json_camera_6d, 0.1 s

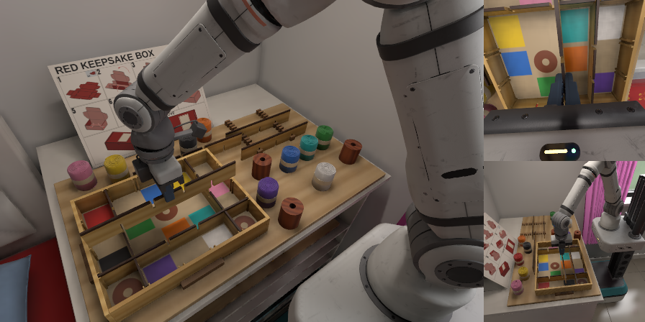R -161 72 582, -2 72 69, 58 57 -58, 3. Base. Camera 593, 5 -73 -68
{"arm": {"position": [-0.161, 0.072, 0.582], "rotation": [0.815, -0.388, 0.431, 0.580, 0.571, -0.581], "gripper": 0.003}, "base": [0.000, 0.000, 0.000]}

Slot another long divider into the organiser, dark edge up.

{"arm": {"position": [-0.168, 0.070, 0.589], "rotation": [0.819, -0.384, 0.426, 0.573, 0.579, -0.580], "gripper": 0.000}, "base": [0.000, 0.000, 0.000]}
